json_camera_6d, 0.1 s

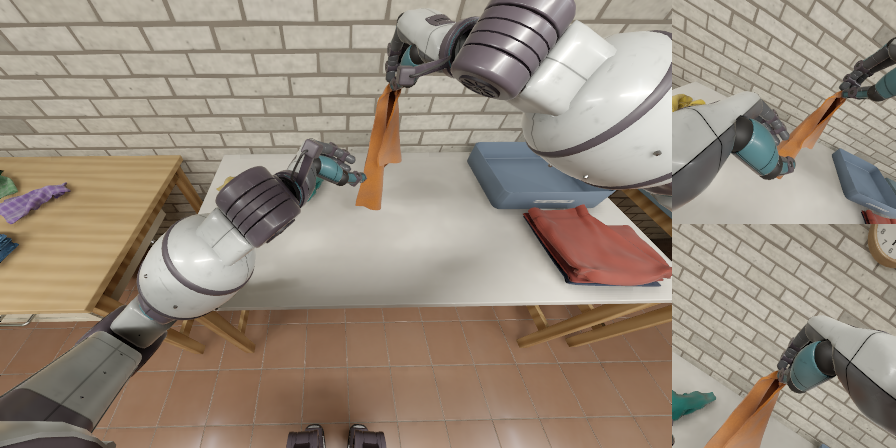R 120 -289 480, -11 6 99, -15 -99 4, 0, tips 22 53 151, 29 70 153, 7 67 152. L 34 -117 510, 79 1 62, 42 71 -56, 33, tips 22 -31 153, 30 -84 155, 6 -84 155. Base. Head 0 52. Camera 1484, 0 -62 -79
{"right": {"position": [0.120, -0.289, 0.480], "rotation": [-0.982, 0.146, -0.117, -0.152, -0.987, 0.044], "gripper": 0.000, "thumb": [0.022, 0.053, 0.151], "index": [0.029, 0.070, 0.153], "middle": [0.007, 0.067, 0.152]}, "left": {"position": [0.034, -0.117, 0.510], "rotation": [0.448, -0.700, -0.557, 0.422, 0.714, -0.558], "gripper": 0.033, "thumb": [0.022, -0.031, 0.153], "index": [0.030, -0.084, 0.155], "middle": [0.006, -0.084, 0.155]}, "base": [0.000, 0.000, 0.000], "head": [-0.001, 0.907]}

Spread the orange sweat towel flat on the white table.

{"right": {"position": [0.120, -0.289, 0.480], "rotation": [-0.983, 0.145, -0.117, -0.151, -0.988, 0.043], "gripper": 0.000, "thumb": [0.025, 0.078, 0.140], "index": [0.029, 0.051, 0.146], "middle": [0.006, 0.062, 0.150]}, "left": {"position": [0.035, -0.117, 0.511], "rotation": [0.448, -0.700, -0.557, 0.422, 0.714, -0.558], "gripper": 0.033, "thumb": [0.022, -0.031, 0.153], "index": [0.030, -0.084, 0.155], "middle": [0.006, -0.084, 0.155]}, "base": [0.000, 0.000, 0.000], "head": [0.000, 0.907]}
